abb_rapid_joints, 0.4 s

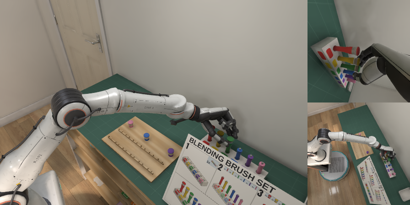R joints 1 43 75 -92 30 26, 898 -155 122, 23 -76 -60, 96 27 3, 33, tips 21 39 176, 34 93 178, 9 94 178, -14 59 87, -31 57 81. Torso joints 450. Camera 307 -573 856, 37 69 -62, 86 -50 -4
MoveAbsJ [0.7,42.9,74.9,-91.7,30.5,26.4], vmax, fine, tool0;
g_MoveTo 33.2;
Set_thumb [21.1,39.3,176.3];
Set_index [34.0,93.4,177.7];
Set_middle [8.8,94.1,177.9];
Set_ring [-13.9,58.5,87.0];
Set_little [-30.9,56.6,80.6];
Set_torso [449.6];

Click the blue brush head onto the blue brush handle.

MoveAbsJ [0.3,42.2,75.3,-91.0,30.9,25.5], vmax, fine, tool0;
g_MoveTo 43.1;
Set_thumb [21.1,33.3,176.2];
Set_index [34.0,100.0,177.7];
Set_middle [8.8,100.1,177.9];
Set_ring [-13.9,58.4,91.4];
Set_little [-30.0,56.9,83.2];
